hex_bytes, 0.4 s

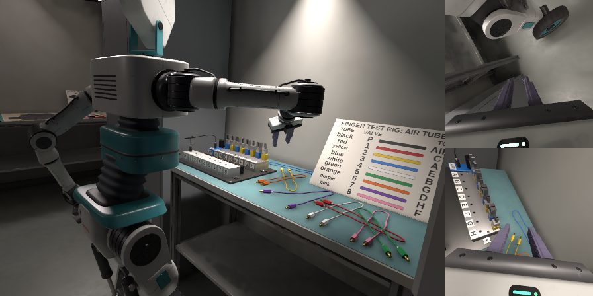R 276 214 1162, 10 71 70, 95 -27 14, 50. L -519 694 1152, 48 85 21, -80 52 -29, 30. Base. Camera 1207, 1 21 98, 100 -5 0

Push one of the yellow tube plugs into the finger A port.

70F9909337F0996B3B9B1800800800800800800C4C800800800
